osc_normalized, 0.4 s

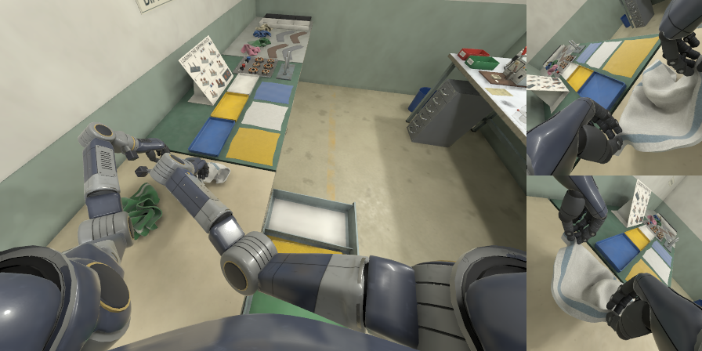R 493 265 934, 0 0 -100, 100 5 0, 2, tips 15 40 123, 21 57 125, 4 56 125, -13 52 122, -28 53 109. L 584 418 932, -1 0 -100, -80 61 1, 0, tips 15 -41 123, 21 -57 125, 4 -55 124, -12 -51 122, -28 -53 109. Base. Head 0 54. Camera 107 3 1502, 58 0 -82, 0 -100 0

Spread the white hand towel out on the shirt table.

[0.004, 0.001, 0.253, 0.000, 0.000, 0.000, 1.00, 0.000, 0.000, 0.000, 0.000, 0.000, 0.000, 0.000, 0.000, 0.000, 0.000, 0.000, 0.000, 0.000, 0.000, 0.000, 0.001, 0.001, 0.254, 0.000, 0.000, 0.000, 1.00, 0.000, 0.000, 0.000, 0.000, 0.000, 0.000, 0.000, 0.000, 0.000, 0.000, 0.000, 0.000, 0.000, 0.000, 0.000, 0.000, 0.000, 0.000, 0.000, 0.000]
